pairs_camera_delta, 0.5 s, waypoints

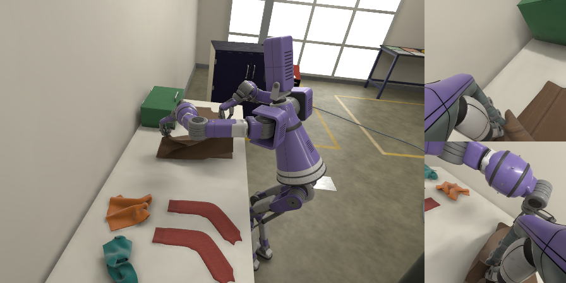R 74 -114 1539, -10 92 39, -97 -1 -23, 0, tips 15 35 124, 22 49 125, 2 50 125, -12 47 121. L -275 -47 1614, -10 89 45, 97 19 -16, 0, tips 14 -37 125, 21 -49 125, 6 -48 125, -12 -47 122. Base. Camera 991, 9 -83 -54

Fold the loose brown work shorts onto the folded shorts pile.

R: position x=+0 y=+0 z=-1 rotation rx=+0.1 ry=+0.0 rz=+0.0 thumb thumb_x=+5 thumb_y=+38 thumb_z=-19 index index_x=-3 index_y=-23 index_z=-12 middle middle_x=+3 middle_y=-10 middle_z=-6 ring ring_x=+0 ring_y=+0 ring_z=+0 | L: position x=+0 y=+1 z=-1 rotation rx=+0.1 ry=+0.0 rz=+0.0 thumb thumb_x=+7 thumb_y=-38 thumb_z=-20 index index_x=-3 index_y=+21 index_z=-11 middle middle_x=-1 middle_y=+10 middle_z=-6 ring ring_x=+0 ring_y=+0 ring_z=+0 | base forward=+34 left=-52 turn_left=+0.0
